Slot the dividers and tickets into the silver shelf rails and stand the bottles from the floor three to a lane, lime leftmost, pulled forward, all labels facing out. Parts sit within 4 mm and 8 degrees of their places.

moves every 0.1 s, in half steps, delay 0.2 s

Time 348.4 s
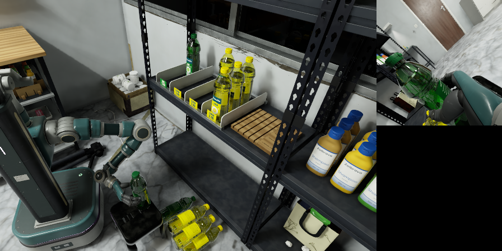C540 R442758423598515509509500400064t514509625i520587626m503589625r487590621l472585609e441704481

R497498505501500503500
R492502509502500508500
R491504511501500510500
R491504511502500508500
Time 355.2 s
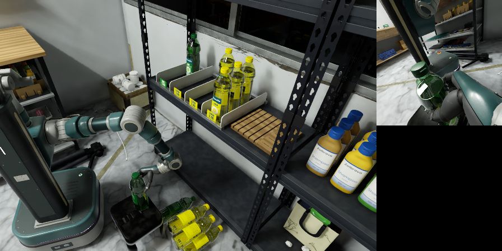C540 R442752427458558431415500552071t515507625i521590626m504595625r488594622l473591608e444658446

Rt500504500i500497500m500499500r500494500l500502500
Rt501522499i500492500m500499500
Rt502537495i500485499m500495499
Rt502538493i499477498m500489498
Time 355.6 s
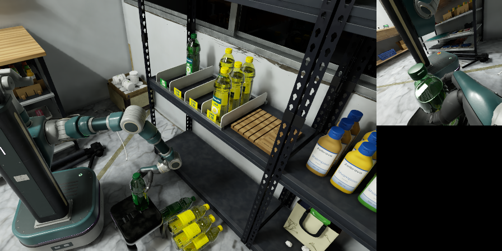C540 R442752427457558431415500552066t515504624i521585625m504586626r488583622l473583609e444658446

Ri499476497m500488498
Rt502537492i499473496m501485497r500496500l500497500
R497494501
R499470502m501486498
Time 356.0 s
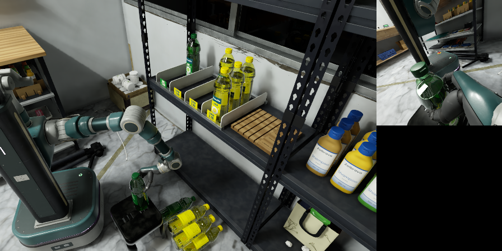C540 R442752427458558431415500552061t515510624i521586625m503586625r488583622l473584609e444658446

R501442503499498502500t503538491r500495499
R505422515499488502500
R515418534500476500500t508538491e483452506
R523448555500458500500e494476526
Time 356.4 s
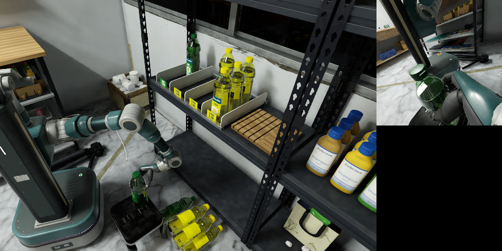C540 R442747427458558431414499552060t511510624i521584626m504585625r487581622l473581609e442654445

R531486567498444499500e508506546
R531508569497440501500t507538492i500476496m500488498r500496500
R531510567499438502500t507537492
R528512563500438500500t507536493i500477497
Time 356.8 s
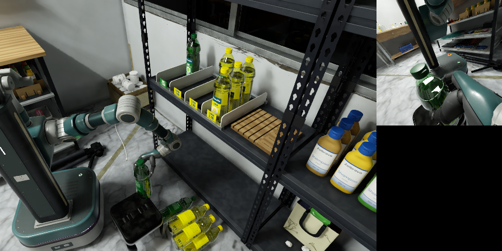C540 R449737439485558420402500519060t513509624i521584626m504585625r487579621l473581609e441648452

R526514559500438500500t506534493i500478497m501489498
R525514556500438500500r500497500e510528531
R524514554500438500500t506533494r500498500e508528526
R524514554500438500500t506534494e506526525
